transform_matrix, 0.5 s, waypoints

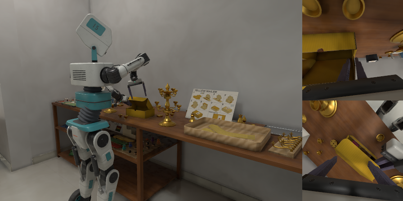R 535 -20 199, 25 -8 -96, -58 79 -21, 125. L 519 94 110, 85 15 -50, -19 98 -4, 20. Base. Camera -832 -1287 483, 76 62 -17, 63 -78 0
right matrix: -0.775 -0.580 0.251 0.535 -0.614 0.786 -0.078 -0.020 -0.152 -0.215 -0.965 0.199; gripper: 0.125
left matrix: -0.483 -0.193 0.854 0.519 -0.132 0.980 0.147 0.094 -0.866 -0.042 -0.499 0.110; gripper: 0.020
base: 0.000 0.000 0.000

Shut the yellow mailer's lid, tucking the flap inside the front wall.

right matrix: -0.776 -0.576 0.256 0.536 -0.611 0.787 -0.086 -0.021 -0.152 -0.224 -0.963 0.198
left matrix: -0.563 -0.013 0.826 0.475 0.019 0.999 0.029 0.118 -0.826 0.032 -0.562 0.135; gripper: 0.031
